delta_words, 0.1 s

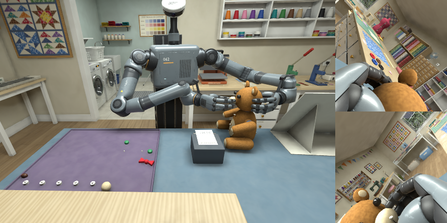R 281 269 694, 100 0 -8, -8 -5 -99, 38, tips 16 18 123, 26 72 124, 6 73 124, -14 42 56. L 368 254 675, -99 1 15, 15 -2 99, 96, tips 16 20 119, 28 -93 126, 6 -98 126, -17 -92 121. Base. Camera 469, -1 42 91, 100 2 0

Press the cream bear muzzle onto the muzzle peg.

R right 4 up 1 near 1 close 15t503533491i499485496m500481493r500500500 L right 0 close 12t501465507i500529499m499515500r497503501 B500500500
